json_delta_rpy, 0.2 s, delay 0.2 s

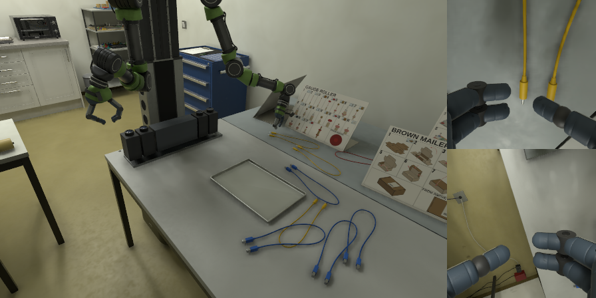R 292 -437 1032, 9 12 -99, 19 97 14, 22, tips 0 -20 130, 12 19 131, -12 18 131. L 381 509 768, -11 5 -99, 36 -93 -9, 22, tips 0 20 130, 12 -19 131, -12 -19 131. Base. Camera 1284 -692 1479, -65 56 -51, 64 77 3

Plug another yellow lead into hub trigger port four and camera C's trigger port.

{"right": {"position": {"x": -0.4, "y": -0.1, "z": 0.1}}, "left": {"position": {"x": 0.4, "y": -0.9, "z": 0.1}}}
